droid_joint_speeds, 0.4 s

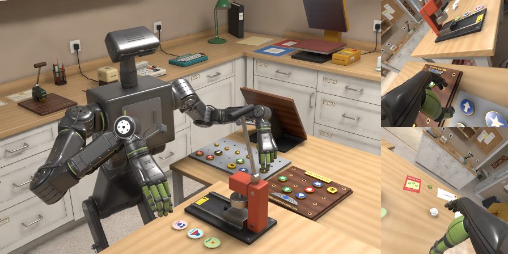R joints 71 43 -45 112 -125 103 -131, 505 -204 1114, 0 0 -100, 100 0 0, 96, tips 15 -12 123, 21 106 124, 4 106 125, -13 107 122, -28 104 102. L joints -37 38 52 114 82 -81 -48, 251 472 884, -1 0 -100, -86 51 0, 51, tips 15 -14 124, 24 -80 126, 6 -80 125, -10 -40 66, -21 -39 59. Torso joints 452. Base. Camera 1467 -764 1822, -75 53 -40, 59 80 -4

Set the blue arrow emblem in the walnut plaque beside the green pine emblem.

[0.00, 0.00, 0.00, 0.00, 0.00, 0.00, 0.00, 0.00, 0.000, 0.000, 0.000, 0.000, 0.000, 0.000, 0.000, 0.000, 0.000, 0.000, 0.000, 0.000, 0.000, 0.000, 0.000, -0.16, -0.25, 0.11, 0.09, 0.00, 0.01, -0.19, 0.47, 0.000, 0.000, 0.000, 0.000, 0.000, 0.000, 0.000, 0.000, 0.000, 0.000, 0.000, 0.000, 0.000, 0.000, 0.000, 0.000, 0.000, 0.000, 0.000]
